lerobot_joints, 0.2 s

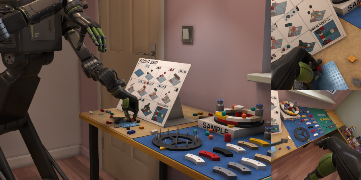R joints 75 43 -57 117 -125 99 -120, 492 -166 347, 0 0 -100, 100 0 0, 96, tips 15 -12 123, 21 106 124, 4 106 125, -13 107 122, -28 104 102. L joints 36 -3 -49 65 -13 -97 106, 535 69 24, 10 -3 -99, -45 -89 -1, 3, tips 15 -34 124, 16 -60 125, 7 -45 63, -10 -43 56, -22 -42 51. Torso joints 469. Base. Camera 1265 -1253 416, -47 87 -17, 88 47 -1
{"right_j1.pos": 74.5, "right_j2.pos": 43.1, "right_j3.pos": -56.8, "right_j4.pos": 116.9, "right_j5.pos": -125.3, "right_j6.pos": 98.9, "right_j7.pos": -120.1, "right_grip.pos": 100, "right_thumb_x.pos": 14.9, "right_thumb_y.pos": -12.0, "right_thumb_z.pos": 123.1, "right_index_x.pos": 21.1, "right_index_y.pos": 105.6, "right_index_z.pos": 124.2, "right_middle_x.pos": 3.9, "right_middle_y.pos": 106.3, "right_middle_z.pos": 125.3, "right_ring_x.pos": -12.5, "right_ring_y.pos": 106.7, "right_ring_z.pos": 121.6, "right_little_x.pos": -28.2, "right_little_y.pos": 104.3, "right_little_z.pos": 102.2, "left_j1.pos": 36.0, "left_j2.pos": -2.5, "left_j3.pos": -48.7, "left_j4.pos": 64.7, "left_j5.pos": -13.3, "left_j6.pos": -97.1, "left_j7.pos": 106.2, "left_grip.pos": 3, "left_thumb_x.pos": 14.9, "left_thumb_y.pos": -34.3, "left_thumb_z.pos": 124.1, "left_index_x.pos": 15.6, "left_index_y.pos": -59.7, "left_index_z.pos": 125.3, "left_middle_x.pos": 6.7, "left_middle_y.pos": -44.9, "left_middle_z.pos": 62.6, "left_ring_x.pos": -9.8, "left_ring_y.pos": -43.0, "left_ring_z.pos": 55.9, "left_little_x.pos": -21.7, "left_little_y.pos": -41.9, "left_little_z.pos": 50.7, "t1.pos": 469.5, "forward.pos": 0.0, "left.pos": 0.0, "turn_left.pos": 0.0}

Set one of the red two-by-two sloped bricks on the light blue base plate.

{"right_j1.pos": 74.5, "right_j2.pos": 43.0, "right_j3.pos": -56.9, "right_j4.pos": 116.9, "right_j5.pos": -125.3, "right_j6.pos": 98.9, "right_j7.pos": -120.1, "right_grip.pos": 100, "right_thumb_x.pos": 14.9, "right_thumb_y.pos": -12.0, "right_thumb_z.pos": 123.1, "right_index_x.pos": 21.1, "right_index_y.pos": 105.6, "right_index_z.pos": 124.3, "right_middle_x.pos": 3.9, "right_middle_y.pos": 106.3, "right_middle_z.pos": 125.3, "right_ring_x.pos": -12.6, "right_ring_y.pos": 106.7, "right_ring_z.pos": 121.6, "right_little_x.pos": -28.2, "right_little_y.pos": 104.3, "right_little_z.pos": 102.2, "left_j1.pos": 36.5, "left_j2.pos": -1.6, "left_j3.pos": -50.7, "left_j4.pos": 64.6, "left_j5.pos": -11.4, "left_j6.pos": -96.9, "left_j7.pos": 107.7, "left_grip.pos": 0, "left_thumb_x.pos": 16.2, "left_thumb_y.pos": -48.2, "left_thumb_z.pos": 120.0, "left_index_x.pos": 17.8, "left_index_y.pos": -46.1, "left_index_z.pos": 120.7, "left_middle_x.pos": 6.6, "left_middle_y.pos": -45.0, "left_middle_z.pos": 62.8, "left_ring_x.pos": -10.0, "left_ring_y.pos": -43.2, "left_ring_z.pos": 55.8, "left_little_x.pos": -21.1, "left_little_y.pos": -41.5, "left_little_z.pos": 51.0, "t1.pos": 469.4, "forward.pos": -0.1, "left.pos": 0.2, "turn_left.pos": 0.0}
